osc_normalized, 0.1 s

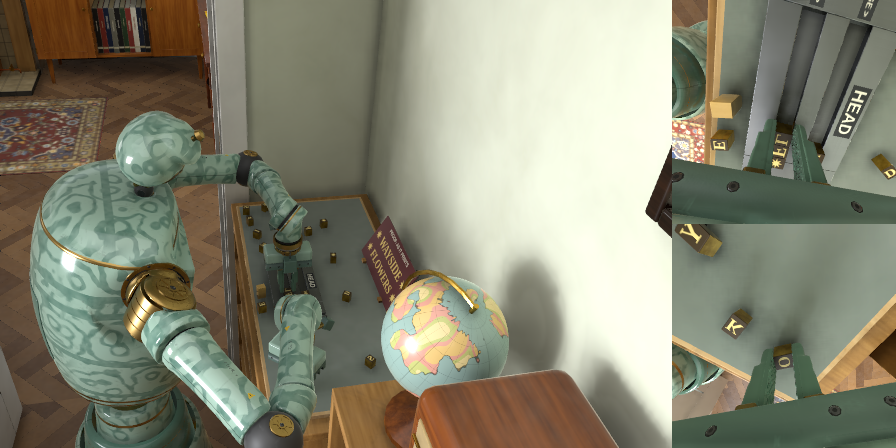R 337 -255 874, 0 0 -100, 64 -76 0, 19. L 403 44 891, 0 0 -100, 99 -12 0, 19. Base. Camera 58 -1117 1941, 30 76 -58, 94 -33 5

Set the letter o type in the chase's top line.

[0.000, 0.000, 0.000, 0.000, 0.000, 0.000, 0.86, 0.000, 0.000, -0.003, 0.000, 0.000, 0.000, 0.38, 0.000, 0.000, 0.000]
